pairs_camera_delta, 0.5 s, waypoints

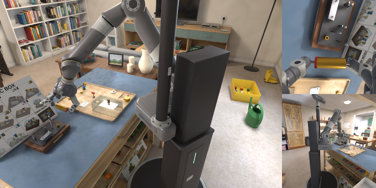R -439 71 1020, -37 78 51, -92 -38 -9, 83, tips 0 -52 176, 30 102 174, 0 55 178, -30 102 174. Base. Camera 1566, 0 -84 -54

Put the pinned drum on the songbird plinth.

position x=-61 y=+29 z=-46 rotation rx=+10.7 ry=-28.5 rz=-30.4 grip=-14 thumb thumb_x=+0 thumb_y=+10 thumb_z=-1 index index_x=+0 index_y=+6 index_z=-4 middle middle_x=+0 middle_y=-15 middle_z=-1 ring ring_x=+0 ring_y=+6 ring_z=-4 | base forward=+0 left=+0 turn_left=+0.0
